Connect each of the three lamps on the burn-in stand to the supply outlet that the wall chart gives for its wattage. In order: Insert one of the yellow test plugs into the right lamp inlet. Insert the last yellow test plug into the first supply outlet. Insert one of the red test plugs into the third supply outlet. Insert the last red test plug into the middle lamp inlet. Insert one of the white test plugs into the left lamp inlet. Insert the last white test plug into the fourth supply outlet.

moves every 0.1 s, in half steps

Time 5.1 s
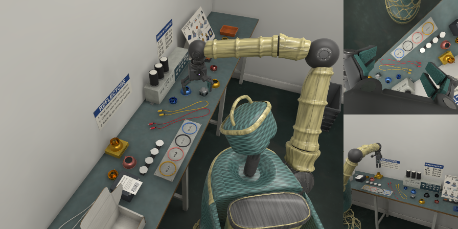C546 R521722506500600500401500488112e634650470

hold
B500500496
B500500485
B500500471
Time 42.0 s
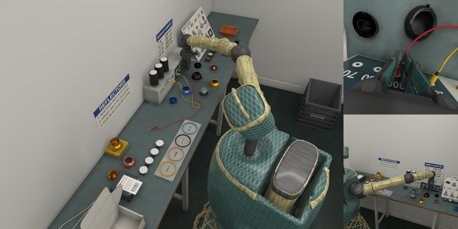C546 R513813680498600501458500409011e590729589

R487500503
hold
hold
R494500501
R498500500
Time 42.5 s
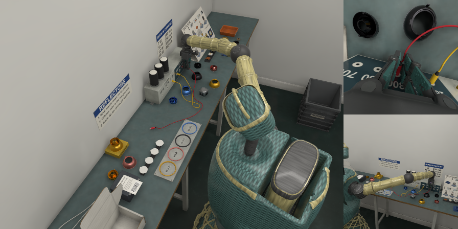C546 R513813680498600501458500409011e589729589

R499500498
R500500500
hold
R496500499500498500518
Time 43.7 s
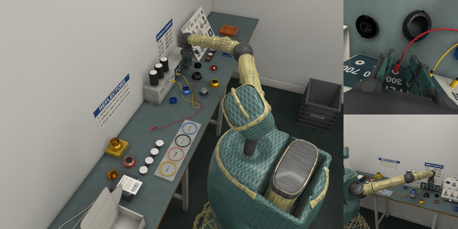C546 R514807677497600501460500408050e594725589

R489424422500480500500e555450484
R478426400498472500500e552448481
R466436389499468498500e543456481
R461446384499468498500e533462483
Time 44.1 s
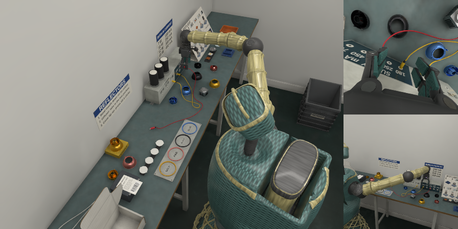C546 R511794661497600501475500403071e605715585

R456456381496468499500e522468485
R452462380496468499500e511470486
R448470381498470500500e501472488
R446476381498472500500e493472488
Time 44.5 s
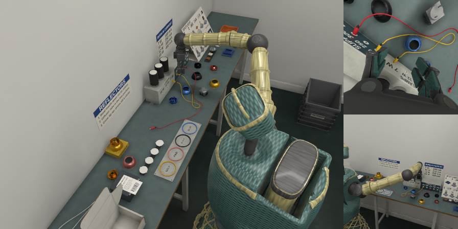C546 R502785636498600500498500400071e609708582

R444488378498476500500e482474490
R442496380498478500500e473478492
R440506379498480500500e465480492
R440512379498484500500e459480492
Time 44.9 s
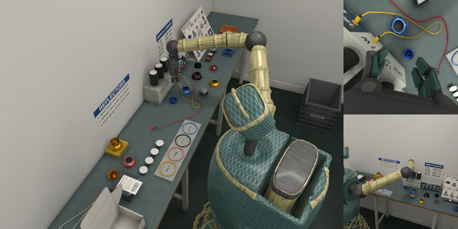C546 R489783608498600500517501401071e604703580

R442518380498484500500e453480491
R444522380498486500500e447480490
R444526380498486500500e441482488
R446526381498486500500e437482487
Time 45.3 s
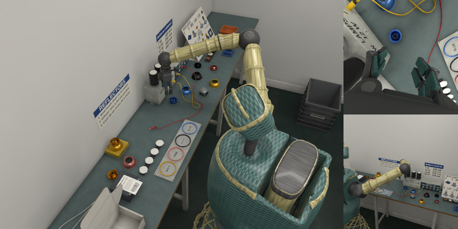C546 R477787583499600500527501404071e593698577

R446528379498486500500e431484486
R448532379498488500500e426486485
R449536383500488500500e424488482
R452540390500488500500e423492480
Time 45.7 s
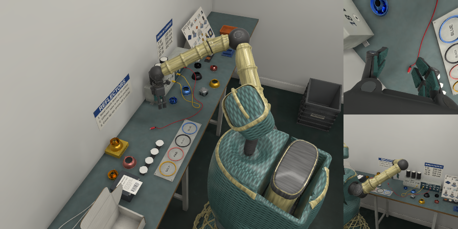C546 R466794558500600501536501407071e578694573

R459542404498490500500e428498481
R465542422498492501500e436502485
R474542443498494501500e449508490
R485540460e460512495
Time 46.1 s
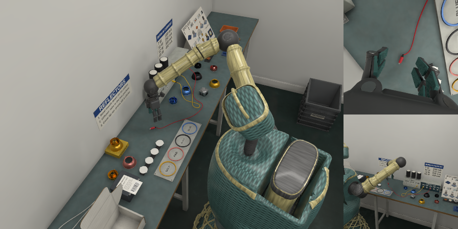C546 R459802541500600501542501409071e564694569

R491532477500498500500e476512498
R496520491
R499510496
hold
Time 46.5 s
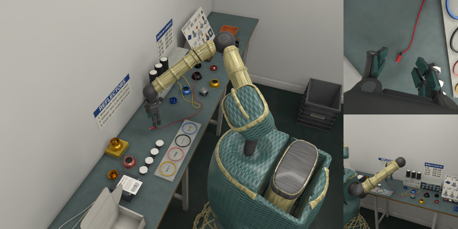C546 R458807538500600501543501410071e560696569

hold
R500500500
hold
hold
R500500500
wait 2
R500512500500504500472
R502528500498508500500
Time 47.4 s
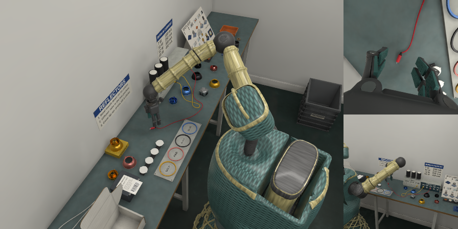C546 R458808538500600501542501409065e560696569

R502546499498512500500
R500558498500514500500e478520505
R501554496500510500500
R500544498
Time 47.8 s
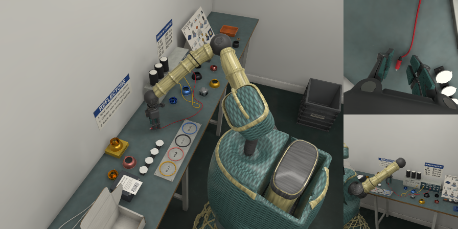C546 R458818538500600500535500406043e555700570

R502528500
R500516498
hold
R500502500
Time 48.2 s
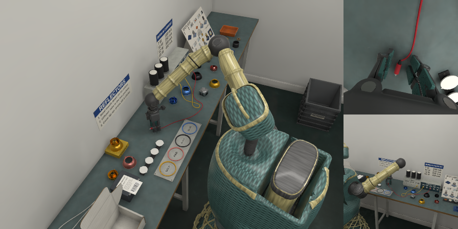C546 R458824538500600500534500406043e554701570

R500502500
R500502500500500500460
R500502500500500500460
R500502500500500500460
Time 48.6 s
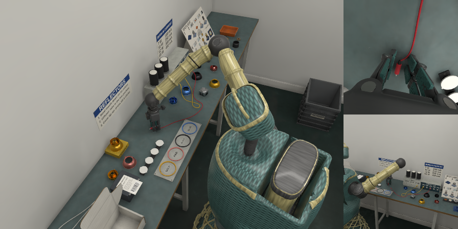C546 R458824538500600500534500406019e554701570

R500502498500500500469
hold
hold
hold
hold
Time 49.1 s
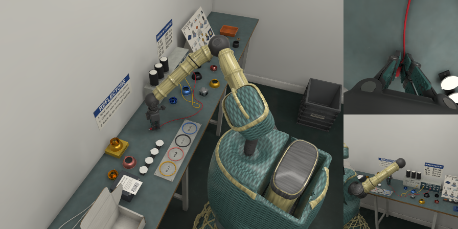C546 R458824538500600500534500406011e554701570

R500486500
R503466505500504500500
R512438519500510500500e541476501
R520416536500516500500e563468504
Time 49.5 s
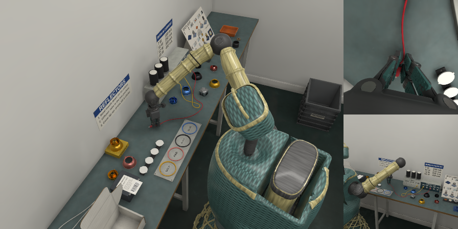C546 R459817540500600500531500405011e558698570

R534404557501526502500e583464505
R542402574503534503500e594464503
R549410587503538503500e598470502
R553420599502538500500e594478501
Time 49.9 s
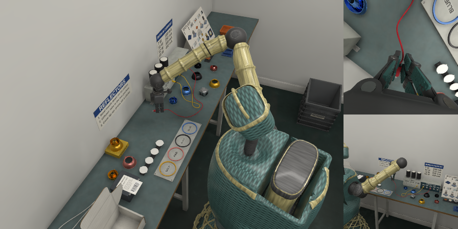C546 R468797555497600502508502400011e578691571

R553434609502538500500e587490504
R553448615502536500500e579498506
R552468621502530500500e567510511
R551488627502526500500e554520515
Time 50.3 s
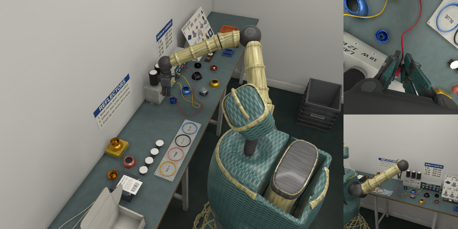C546 R479785579496600502483502401011e595691573

R548514628500524498500e541530520
R548534622499522498500e530538521
R545552605499520498500e520538521
R542562584499518496500e512536519
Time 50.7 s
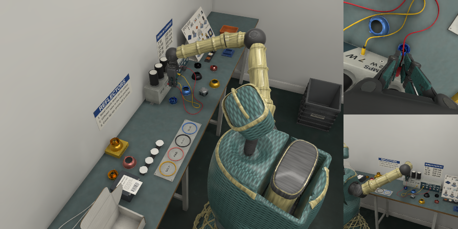C546 R488789602497600501469500405011e603699577

R533572559499516496500e500534518
R522580540499512496500e490534518
R508574528
R499560522500504500500
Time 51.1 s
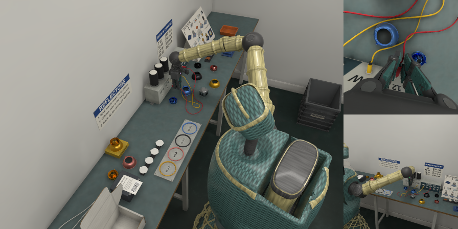C546 R494805614500600499459500409011e601706581

R497538514
R498522508
R499508504
hold
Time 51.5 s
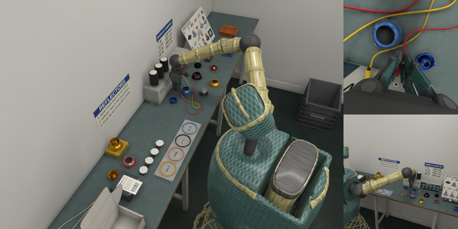C546 R494813617500600499458499409011e599708582

hold
hold
hold
R499498498
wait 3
R495500497
R486500497502500500500
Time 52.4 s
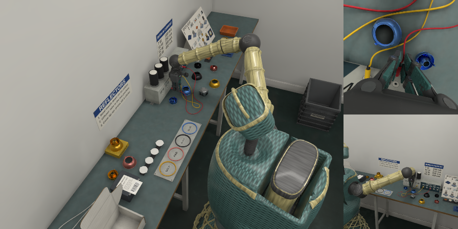C546 R493813616500600500458499409011e598708582

R480500497503500503500
R478498499
R481498502
R482500506
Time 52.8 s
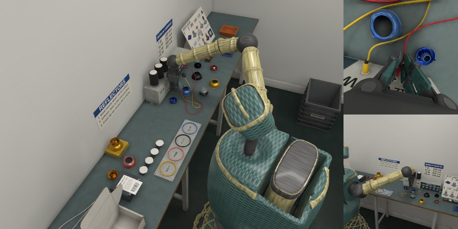C546 R489813617499600501458500409011e595707582

R484500507e489510504
R485498505
R487498505
R485498505
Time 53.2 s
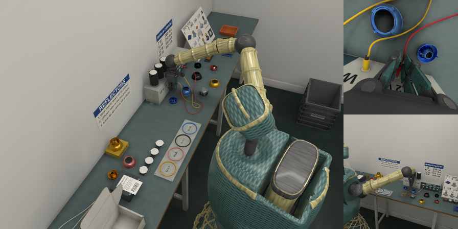C546 R487813618499600500458500409011e592709582

R484498507
R484498507
R485498505
hold
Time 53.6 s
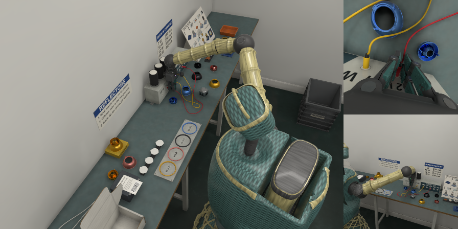C546 R486813618500600500458500409011e590709582

hold
R496498501
R500498498
R502498499
R500498498
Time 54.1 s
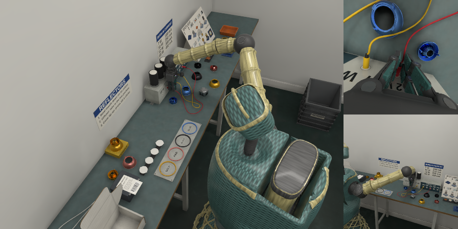C546 R486813618499600501458500409011e591708582

hold
R499498498500500500519
hold
hold
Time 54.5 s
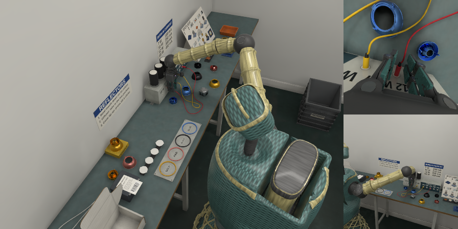C546 R486813618499600501458500409031e591708582

hold
R500498498
R503486495500498500500
R509470488500492502540
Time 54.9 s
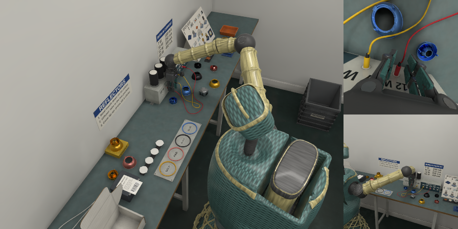C546 R486811618499600501459500409030e592708582

R515448469500476502540
R518430449500458502540e553482492
R514422429497440503528e559488493
R511426418497426503500e557494495
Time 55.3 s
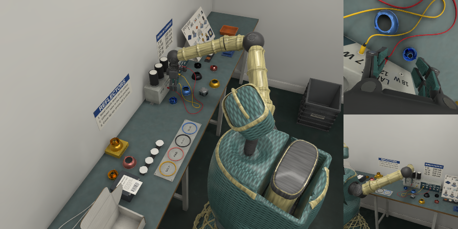C546 R490797606496600499493499400072e602704581

R508432412499418506500e550498495
R503438408499416506500e542502497
R499442407499414506500e531504499
R497444409498414508500e523504499
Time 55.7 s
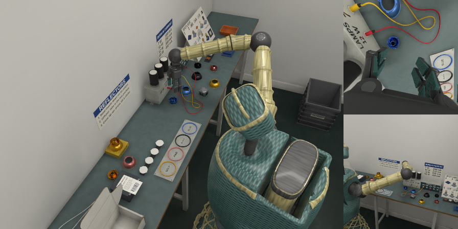C546 R491785589493600496546500411072e612704580

R493448408500414508500e517502498
R489450407500416508500e506500499
R483452404502416511500e498498500
R478452402502416511500e490496500
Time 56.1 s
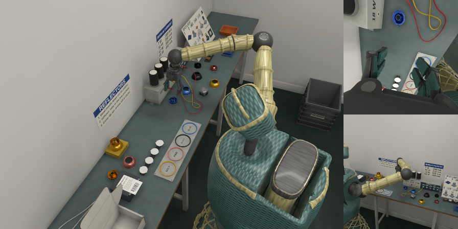C546 R489775569490599493589506455072e614704579

R472454401504418511500
R464456399503420513500
R450462396503422513500
R442468394504424511500e429482496
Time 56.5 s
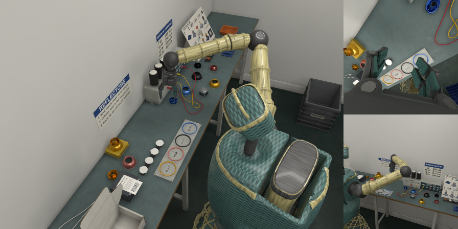C546 R481765548486598489598515513072e606700578

R431476392506430510500e413482494
R423486390506436510500e400480487
R419496389506442508500e391478481
R417504390506448508500e385480475
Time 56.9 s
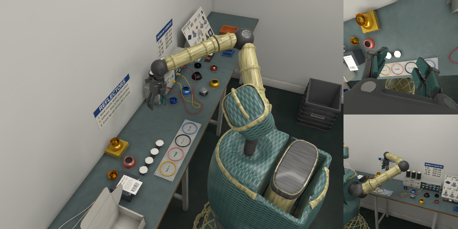C546 R464762522486598488576518562072e586695575

R417514390507452506500e380486470
R417520390505454503500e375492465
R416524392505456503500e374496458
R417528390507458504500e374498452
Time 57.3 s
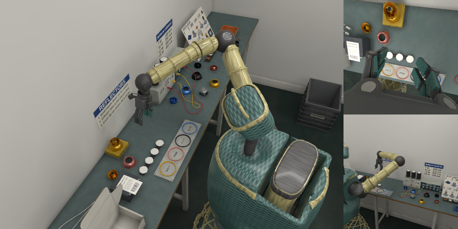C546 R447766500488599489551516585072e560693567

R419532391508460502500e375504446
R421534391506460501500e376510440
R421540391506460501500e380516435
R423540392506460501500e381522429
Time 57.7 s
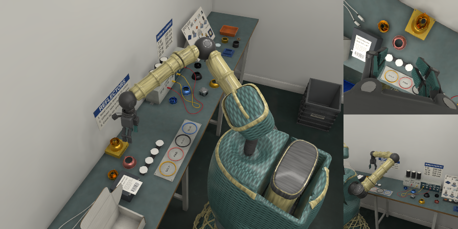C546 R432772480491599491527511596072e533694554

R423542390506462499500e384528424
R423544390506462499500e388532418
R424546392506462501500e393536414
R426548393506464499500e398542411
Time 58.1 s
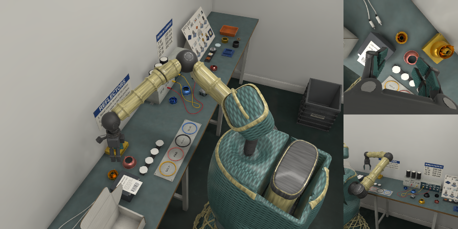C546 R415783454495600494495505600072e509701537

R426550393506464499500e401550405
R426552393506464499500e408552401
R429556397506464499500e417556399
R433556400504466499500e425556396
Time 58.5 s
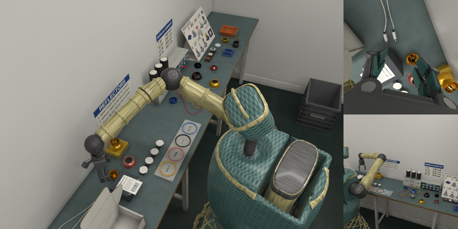C546 R400794432498600498469501595072e490711516

R440556412504470499500e438556405
R449552427502476499500e450552416
R462548444502482499500e465546437
R475542459502488500500
